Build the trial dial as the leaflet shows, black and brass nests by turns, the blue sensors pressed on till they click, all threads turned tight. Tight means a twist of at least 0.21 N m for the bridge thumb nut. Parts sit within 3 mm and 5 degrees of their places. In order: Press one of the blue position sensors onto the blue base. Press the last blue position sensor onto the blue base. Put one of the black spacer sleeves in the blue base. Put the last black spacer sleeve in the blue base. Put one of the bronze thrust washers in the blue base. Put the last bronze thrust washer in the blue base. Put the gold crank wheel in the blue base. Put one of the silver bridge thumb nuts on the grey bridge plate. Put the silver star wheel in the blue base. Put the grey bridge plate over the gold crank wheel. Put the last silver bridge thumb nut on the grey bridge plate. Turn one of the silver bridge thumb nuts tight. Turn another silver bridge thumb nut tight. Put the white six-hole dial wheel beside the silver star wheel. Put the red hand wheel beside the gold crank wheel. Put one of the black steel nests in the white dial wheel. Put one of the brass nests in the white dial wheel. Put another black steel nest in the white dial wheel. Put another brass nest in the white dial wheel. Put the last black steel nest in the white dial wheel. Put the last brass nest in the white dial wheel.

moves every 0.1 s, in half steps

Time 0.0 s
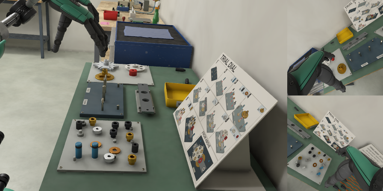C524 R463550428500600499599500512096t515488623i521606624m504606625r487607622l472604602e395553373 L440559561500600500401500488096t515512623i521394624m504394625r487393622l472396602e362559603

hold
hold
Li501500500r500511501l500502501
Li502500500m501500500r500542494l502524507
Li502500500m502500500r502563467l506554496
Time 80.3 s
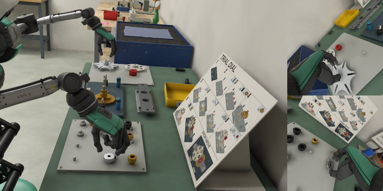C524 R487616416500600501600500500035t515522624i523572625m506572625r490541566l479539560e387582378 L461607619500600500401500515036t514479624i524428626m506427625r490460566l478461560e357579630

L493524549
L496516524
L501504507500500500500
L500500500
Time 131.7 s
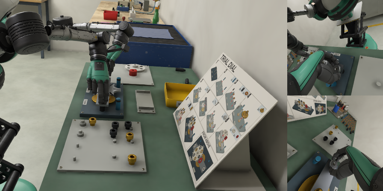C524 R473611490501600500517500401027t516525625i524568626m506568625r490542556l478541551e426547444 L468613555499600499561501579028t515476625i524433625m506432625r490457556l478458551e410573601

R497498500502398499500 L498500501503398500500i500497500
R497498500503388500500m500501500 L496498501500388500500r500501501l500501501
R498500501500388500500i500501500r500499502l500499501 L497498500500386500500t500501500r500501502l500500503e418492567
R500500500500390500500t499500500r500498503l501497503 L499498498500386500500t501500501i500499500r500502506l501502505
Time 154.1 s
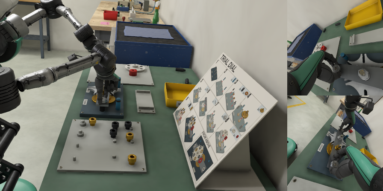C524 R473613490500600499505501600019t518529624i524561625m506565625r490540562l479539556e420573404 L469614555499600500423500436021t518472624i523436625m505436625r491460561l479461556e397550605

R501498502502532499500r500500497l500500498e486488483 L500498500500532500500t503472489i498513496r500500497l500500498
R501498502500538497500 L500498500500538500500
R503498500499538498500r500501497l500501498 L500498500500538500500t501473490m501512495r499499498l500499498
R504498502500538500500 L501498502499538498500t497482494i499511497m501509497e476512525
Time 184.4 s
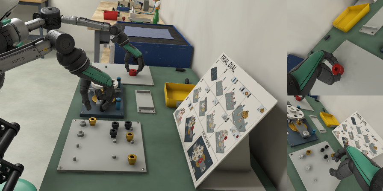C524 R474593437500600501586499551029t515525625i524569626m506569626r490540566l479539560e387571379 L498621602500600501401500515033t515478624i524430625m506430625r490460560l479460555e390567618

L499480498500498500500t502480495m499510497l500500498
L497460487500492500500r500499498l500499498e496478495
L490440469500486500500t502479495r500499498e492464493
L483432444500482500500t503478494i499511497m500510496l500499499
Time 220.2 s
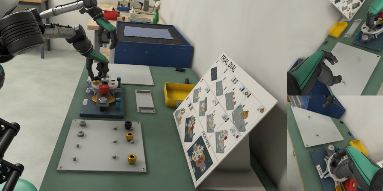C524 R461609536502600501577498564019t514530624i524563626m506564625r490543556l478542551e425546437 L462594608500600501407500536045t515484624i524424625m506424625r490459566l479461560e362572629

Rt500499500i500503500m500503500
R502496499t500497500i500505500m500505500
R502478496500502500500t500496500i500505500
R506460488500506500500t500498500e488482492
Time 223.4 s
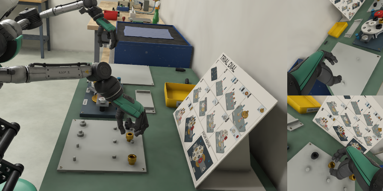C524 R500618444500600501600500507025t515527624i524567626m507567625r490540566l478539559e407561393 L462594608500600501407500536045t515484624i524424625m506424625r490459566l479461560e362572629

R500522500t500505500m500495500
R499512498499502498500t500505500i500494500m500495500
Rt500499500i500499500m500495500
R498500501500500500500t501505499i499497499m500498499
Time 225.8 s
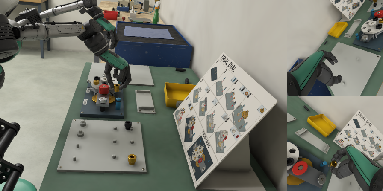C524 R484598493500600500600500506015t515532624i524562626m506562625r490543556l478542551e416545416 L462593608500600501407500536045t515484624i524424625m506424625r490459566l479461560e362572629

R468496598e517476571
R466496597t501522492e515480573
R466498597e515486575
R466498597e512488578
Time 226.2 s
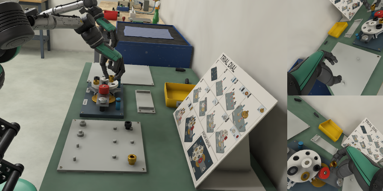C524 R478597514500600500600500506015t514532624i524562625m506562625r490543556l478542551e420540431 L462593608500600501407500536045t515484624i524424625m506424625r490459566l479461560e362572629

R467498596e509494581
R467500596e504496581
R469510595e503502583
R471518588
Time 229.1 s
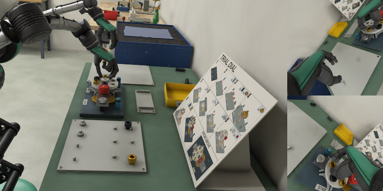C524 R470606541501600498600499507026t514526624i524567625m506568625r490543556l478542551e423544459 L462594608500600501407500536045t515484624i524424625m506424625r490459566l479461560e362572629

R520468448500490500500m500501500r500499502l500500503e499486442
R530482416500484500500t501499500i500501500r500498506l501498505e504494409
R536490401501480502500r500499504l500499503e502502395
R536498399501480502500r500497504l501498505e498512396
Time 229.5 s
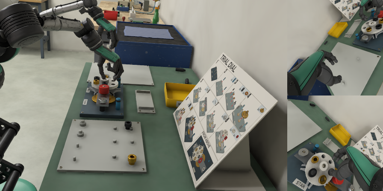C524 R476603523501600499598499519029t515525624i524569625m506569625r490541561l478540555e423542442 L462593608500600501407500536045t515484624i524424625m506424625r490459566l479461560e362571629

R537500400500480500500r500498504l501498503e493518400
R537500403500480500500l501499503e490524405
R536500401501482502500e485526412
R536504399501482502500r500501502e482530417
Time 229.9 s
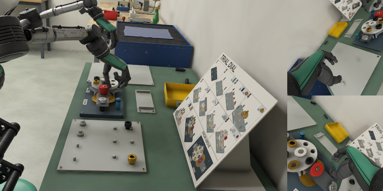C524 R484603502501600500594500533029t515525624i524569625m506569625r490539564l479539559e420547422 L462594608500600501407500536045t515484624i524424625m506424625r490459566l479461560e362572629

R537506400500480500500l500500501e480532424
R536506401500480500500e480538431
R536510401500480500500e478536438
R536514401501480502500
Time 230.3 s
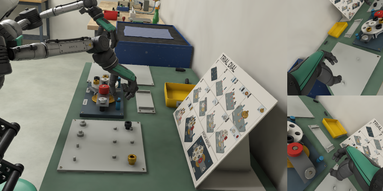C524 R491605483500600500589500545029t515525624i524569625m506569625r490540566l478539560e416554406 L462594608500600501407500536045t515484624i524424625m506424625r490459566l479461560e362572629

R536520404501482502500
R533530411500482500500
R527534435500484500500
R516536459500488500500
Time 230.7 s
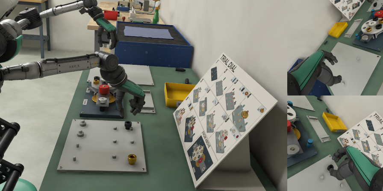C524 R498611465500600501583500556029t515525624i524569625m506569625r490540566l478539560e413563398 L462594608500600501407500536045t515484624i524424625m506424625r490459566l479461560e362572629

R506522482
R501508494
hold
hold
R498514501
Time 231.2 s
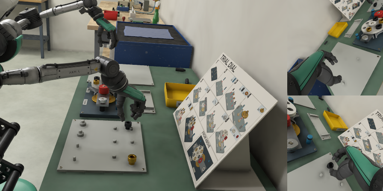C524 R499614463500600501581500558029t515525624i524569625m506569625r490540566l478539560e412565397 L462594608500600501407500536045t515484624i524424625m506424625r490459566l479461560e362571629

R498526501t500501500i500498500m500498500
R500530500t500504500i500496500m500496500e503504500
R500522500i500496500m500496500
R498512501i500496500m500496500
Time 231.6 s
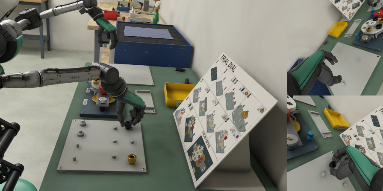C524 R499620463500600501581500558023t515528624i524566625m506565625r490540566l478539560e413566397 L462594608500600501407500536045t515484624i524424625m506424625r490459566l479461560e362572629

Rt500503500i500496500m500496500
R499500498i500496500m500496500
Rt500498500i500495500m500501500
Rt500503499i499498499m500499499
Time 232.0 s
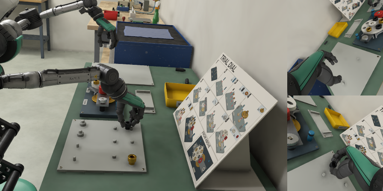C524 R498620463500600501581500558019t515528624i524562626m506563625r490540566l478539560e413566397 L462593608500600501407500536045t515484624i524424625m506424625r490459566l479461560e362572629

Rt501514496i499496498m500494497r500500498l500501498
Rt502519495i498494498m500492497r500500497l501500497
Rt502514496i499494498m500494498r500500497l501501497
R500496500t501514496i499492498m500493498r500500497l501501497
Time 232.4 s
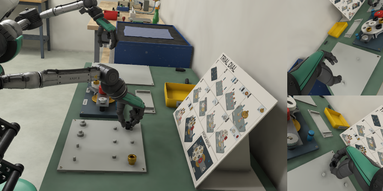C524 R499620463500600501581500558016t515531624i524562625m506562625r490540563l479539557e413566397 L462594608500600501407500536045t515484624i524424625m506424625r490459566l479461560e362572629

R500486500r500500497
R498470504500498500500m499492497r500500497l500500498
R495448517502490499500r500501497l500500498
R489432534502480499500
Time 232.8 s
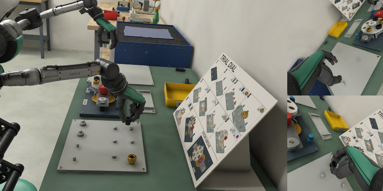C524 R498616463500600501580500559016t515530624i524561625m506562625r490540560l479540555e413565397 L462594608500600501407500536045t515484624i524424625m506424625r490459566l479461560e362572629

R481434559500474500500r500501497l500501498e513474526
R474446583498472501500
R470460596498472501500
R468474603500472500500r500501499l500501498
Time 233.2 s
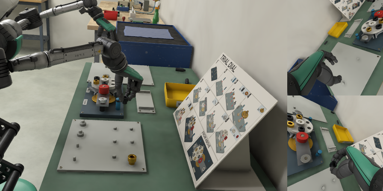C524 R493602480500600500566500575016t515530624i524561625m506562625r490541557l478541552e417560405 L462594608500600501407500536045t515484624i524424625m506424625r490459566l479461560e362572629

R468482603502472499500e529484551
R468486603502472499500
R466488605500472500500t501516495r499501499
R466496605500472500500
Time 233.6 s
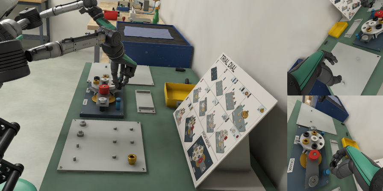C524 R487599503500600500549500587016t515531624i524561625m506562625r490542556l478542551e424558416 L462594608500600501407500536045t515484624i524424625m506424625r490459566l479461560e362571629

R466498605500472500500e527500565
R468500603500474500500e524498571
R467500602503474500500e522504575
R468508598503474500500e519510575
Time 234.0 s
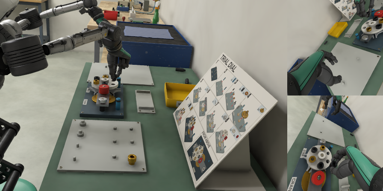C524 R480599525500600500530500595016t515531624i524561625m506562625r490543556l478542550e429559432 L462594608500600501407500536045t515484624i524424625m506424625r490459566l479461560e362572629

R477520573502478499500t502518495i498491497m500491496
R484532544500484500500t502520493i498490496m500490495
R494522518502492499500t502521493i498489496m500489495
hold
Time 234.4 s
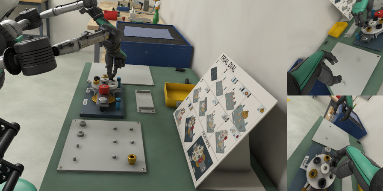C524 R476604537500600500518500598015t515531624i524561625m506561625r490543555l478542550e432562441 L462594608500600501407500536045t515484624i524424625m506424625r490459566l479461560e362572629

hold
hold
R507504502502500499500
R513506507502500496500
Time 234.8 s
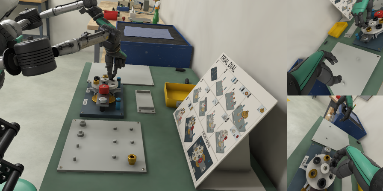C524 R477605537501600501518499598015t515531624i524561625m506561625r490543555l478542550e432562441 L462593608500600501407500536045t515484624i524424625m506424625r490459566l479461560e362572629

R509506505
R504504502
R500508500
R499510498
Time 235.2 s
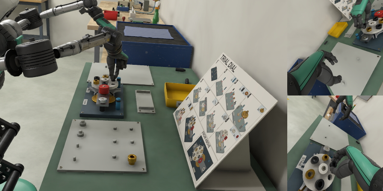C524 R479606537502600501518498598015t515531624i524561625m506561625r490543555l478542550e432563442 L462594608500600501407500536045t515484624i524424625m506424625r490459566l479461560e362572629

R499508498
hold
hold
hold
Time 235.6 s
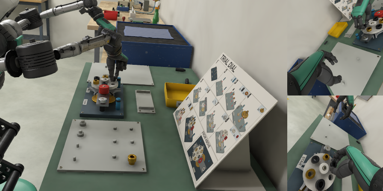C524 R479608537502600501518498598015t515531624i524561625m506561625r490543555l478542550e432564441 L462594608500600501407500536045t515484624i524424625m506424625r490459566l479461560e362572629

hold
hold
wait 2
R499504498t501511497i499495498m500495498
R499508498t501500500i500499500m500499500
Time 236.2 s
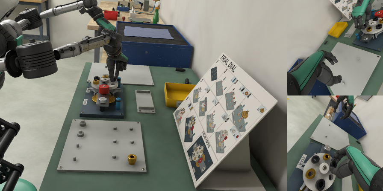C524 R479608537502600501518498598016t515530624i524561625m506562625r490543555l478542550e432564441 L462594608500600501407500536045t515484624i524424625m506424625r490459566l479461560e362572629

Rt500499500i500501500m500501500
Rt500498500i500501500m500501500
Rt500498500i500502500m500502500
R499498498t500500499i500499500m500499500
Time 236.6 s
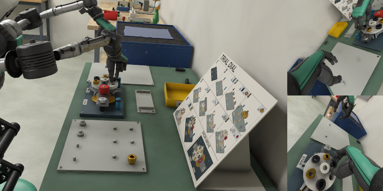C524 R478608537502600501518499598020t515529624i524564625m506565625r490543555l478542550e432564441 L462594608500600501407500536045t515484624i524424625m506424625r490459566l479461560e362572629

R501480492500504500500t500495500i500503500m500503500
R504462476500508500500m500504499
R512462442500516500500t500497500m500503499e485474450
R519476410501524502500i500502500r500500501e480478424
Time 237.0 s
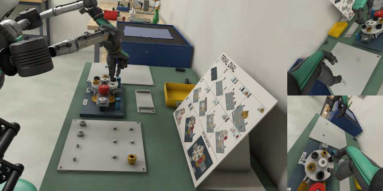C524 R480602529502600501527498596027t515525624i524566625m506568624r490543556l478542550e431561436 L462594609500600501407500536045t515484624i524424625m506424625r490459566l479461560e362572629

R523488391501530502500m500500501r500499502l500499501e475486412
R523496389501530502500t500500501i499502500m500501501r500498506l501498505e472492415
R523500391498528501500r500499504l501497505e467496421
R524498393498528501500r500499506l501499505e466498430
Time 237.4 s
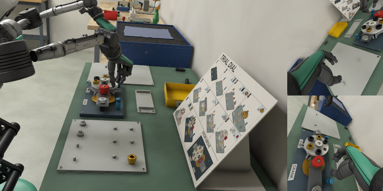C524 R485602505502600501547498588029t515525624i524569625m506569625r490541561l478539555e424559418 L462594608500600501407500536045t515484624i524424625m506424625r490459566l479461560e362572629

R523502391498530501500r500499505l500500504e464500434
R524500390498530501500l500500504e462502438
R523498391498528501500r500500502l500500502e462504443
R521502390498528501500e462510446
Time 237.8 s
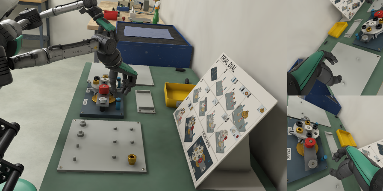C524 R490602482501600501565498576029t515525625i523569625m506569625r490540566l478539559e416560404 L462594608500600501407500536045t515484624i524424625m506424625r490459566l479461560e362572629

R523502391500530500500l501500500e461506452
R524502390500530500500
R523504391498528501500
R523504391498528501500
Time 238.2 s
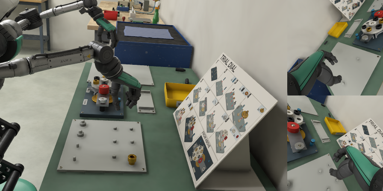C524 R494603458501600501580499560029t515525625i523569625m506569625r490540566l479539559e408562394 L462594608500600501407500536045t515484624i524424625m506424625r490459566l479461560e362572629

R523506391498530501500e469508471
R523508391498530501500
R523510391498528501500
R523518391498530501500
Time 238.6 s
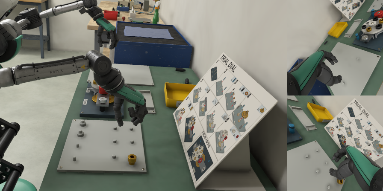C524 R499605434500600501591499541029t515525625i523569625m506569625r490540566l479539559e402565388 L462594608500600501407500536045t515484624i524424625m506424625r490459566l479461560e362571629

R522522394500530500500
R520528401500528500500e486510489
R516534425500524500500
R511534453497518500500
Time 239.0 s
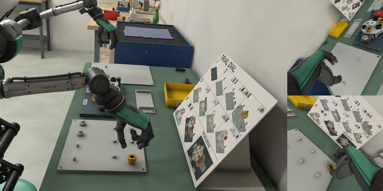C524 R502610417500600502597500525029t515525625i523569625m506569625r490540566l479539559e399568386 L462594608500600501407500536045t515484624i524424625m506424625r490459566l479461560e362572629

R505524478
hold
hold
R498498501
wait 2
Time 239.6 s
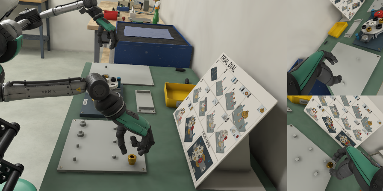C524 R503614414500600501598500521029t515525625i523569625m506569625r490540566l479539559e399569385 L462594608500600501407500536045t515484624i524424625m506424625r490459566l479461560e362572629

R498514501
R500528503502502499500t500504500i500497500m500497500
R500532503t500506500i500495500m500495500
R500524503t500506500i500495500m500495500
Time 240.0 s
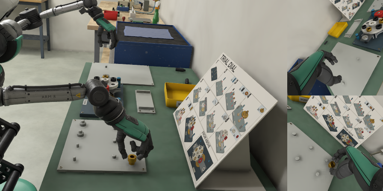C524 R503618414500600501598499520025t515527625i523567625m506567625r490540566l479539559e398570385 L462594608500600501407500536045t515484624i524424625m506424625r490459566l479461560e362572629

R498512501t500505500i500495500m500495500
Rt501500500i500495500m500495500
Rt501506498i500497499m500498499
Rt502516495i499494498m500495497r500500498l500500498
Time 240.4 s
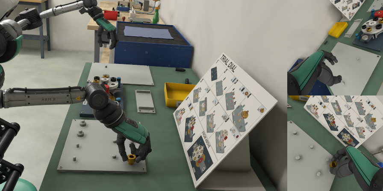C524 R503620415501600501598499520018t515529625i524562626m506562626r490540566l479539559e398571385 L462594608500600501407500536045t515484624i524424625m506424625r490459566l479461560e362572629

Rt502525491i498491496m500492495r500500497
Rt502525491i498489496m500490495l501500497
Ri498488496m499489496r500500497
Rr500500497l501501498
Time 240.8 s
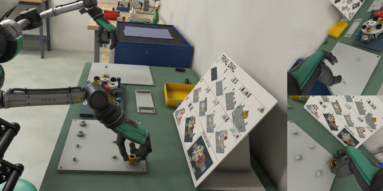C524 R503620415501600501598499520015t515532624i524563625m506563625r490540562l479539556e398571385 L462594608500600501407500536045t515484624i524424625m506424625r490459566l479461560e362572629

R500498500l500500498
R501488502m500489495r500500497l500500498
R498474507
R493456526r500501497l500501498
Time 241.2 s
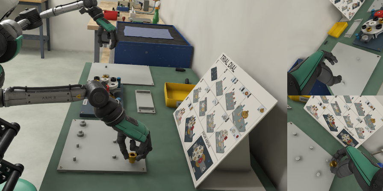C524 R503618415500600501598499520015t515532624i524563625m506562625r490540559l479540554e398570385 L462594608500600501407500536045t515484624i524424625m506424625r490459566l479461560e362572629

R489446550
R484448575e511470514
R479458592r500501499l500501499
R477468601
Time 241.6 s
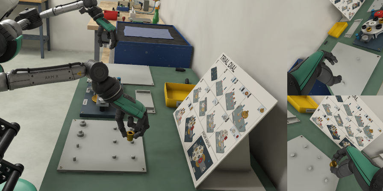C524 R501608427501600501598499520015t515532624i524562625m506562625r490541557l478541552e400565387 L462593608500600501407500536045t515484624i524424625m506424625r490459566l479461560e362572629

R476478604
R476482604r500501499l500501499e524474527
R475486605e526468533
R475488605e527466537
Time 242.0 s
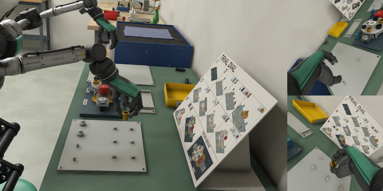C524 R495604452501600501598499520015t515532624i524562625m506562625r490542556l478542551e405560393 L462594608500600501407500536045t515484624i524424625m506424625r490459566l479461560e362572629

R475490603
R475494603
R475496605
R478496606e535474559
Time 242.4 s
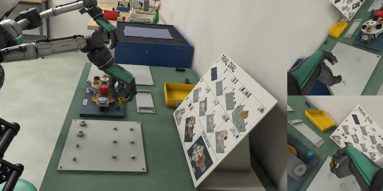C524 R491602472500600501598499520015t515532624i524562625m506562625r490542556l478542551e412554402 L462594608500600501407500536045t515484624i524424625m506424625r490459566l479461560e362572629

R475496605e532470564
R475498605e530472569
R476498604e530478571
R475500603e528484575
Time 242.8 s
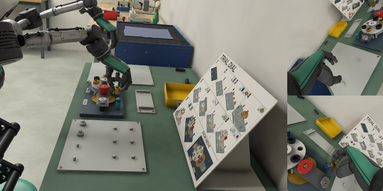C524 R486602495501600501598499520015t515532624i524562625m506562625r490542556l478542551e419548417 L462593608500600501407500536045t515484624i524424625m506424625r490459566l479461560e362572629

R475500603e523484579
R476504604
R477504601
R480510580
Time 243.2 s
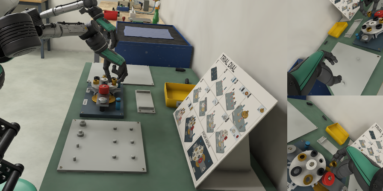C524 R480603520500600501598500520015t515532624i524562625m506562625r490542556l478542551e424546435 L462594608500600501407500536045t515484624i524424625m506424625r490459566l479461560e362572629

R485512558
R493508529e503500526
Re498494510
hold
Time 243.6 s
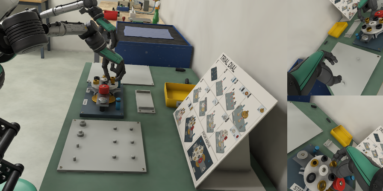C524 R479604528501600501598499520015t515532624i524562625m506562625r490542556l478542551e425546442 L462594608500600501407500536045t515484624i524424625m506424625r490459566l479461560e362572629

hold
R502502499499500498500
R502506499496500495500
R500512500
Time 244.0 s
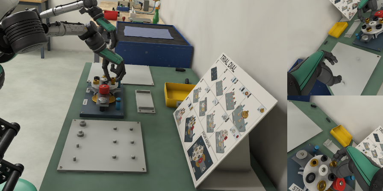C524 R479605527502600500598498520015t515532624i524562625m506562625r490542556l478542551e425546442 L462594608500600501407500536045t515484624i524424625m506424625r490459566l479461560e362572629

R500514500
hold
hold
hold
